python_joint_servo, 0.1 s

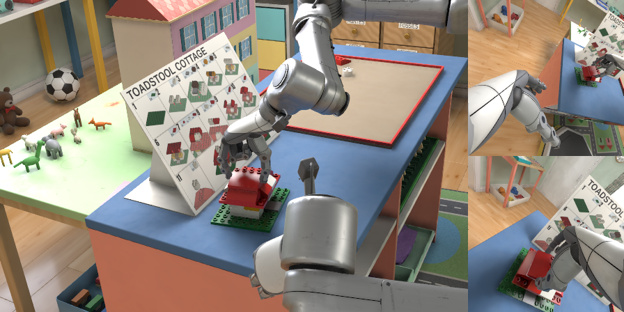R joints 85 44 -88 113 53 -90 117, 665 -86 95, 0 -1 -100, 90 -44 0, 38, tips 12 13 134, 16 86 135, 7 48 68, -12 47 60. L joints 50 68 -41 75 -62 81 -157, 603 298 176, -53 -63 -57, -83 25 50, 104, tips 9 10 133, 25 -112 135, 6 -113 135, -11 -113 131. Torso joints 596. Base. Camera 719 974 716, -3 -88 -48, -100 7 -7
right.servo_j([1.487, 0.761, -1.542, 1.972, 0.922, -1.576, 2.040])
right.gripper.move(0.038)
right.move_thumb(0.012, 0.013, 0.134)
right.move_index(0.016, 0.086, 0.135)
right.move_middle(0.007, 0.048, 0.068)
right.move_ring(-0.012, 0.047, 0.060)
left.servo_j([0.880, 1.195, -0.708, 1.308, -1.086, 1.414, -2.739])
left.gripper.move(0.104)
left.move_thumb(0.009, 0.010, 0.133)
left.move_index(0.025, -0.112, 0.135)
left.move_middle(0.006, -0.113, 0.135)
left.move_ring(-0.011, -0.113, 0.131)
torso.move(0.596)
base.move(0.000, 0.000, 0.000)

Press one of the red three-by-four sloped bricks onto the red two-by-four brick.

right.servo_j([1.475, 0.753, -1.550, 1.963, 0.909, -1.568, 2.042])
right.gripper.move(0.023)
right.move_thumb(0.010, 0.045, 0.128)
right.move_index(0.020, 0.053, 0.127)
right.move_ring(-0.011, 0.046, 0.060)
left.servo_j([0.882, 1.191, -0.710, 1.301, -1.087, 1.416, -2.742])
